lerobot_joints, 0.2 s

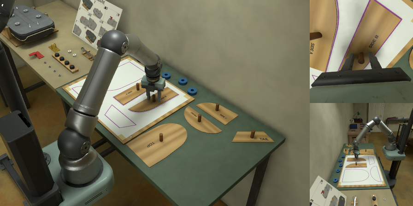R joints -17 42 3 95 -3 42 -11, 563 185 33, 0 0 -100, 55 -84 0, 44. Torso joints 510. Base. Camera -247 -821 1119, 48 59 -65, 76 -65 -3
{"j1.pos": -17.3, "j2.pos": 42.3, "j3.pos": 3.1, "j4.pos": 95.3, "j5.pos": -3.3, "j6.pos": 42.4, "j7.pos": -11.1, "grip.pos": 40, "t1.pos": 509.8, "forward.pos": 0.0, "left.pos": 0.0, "turn_left.pos": 0.0}

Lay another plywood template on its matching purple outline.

{"j1.pos": -17.3, "j2.pos": 41.8, "j3.pos": 3.1, "j4.pos": 95.3, "j5.pos": -3.3, "j6.pos": 42.9, "j7.pos": -11.1, "grip.pos": 40, "t1.pos": 509.8, "forward.pos": 0.0, "left.pos": 0.1, "turn_left.pos": 0.0}
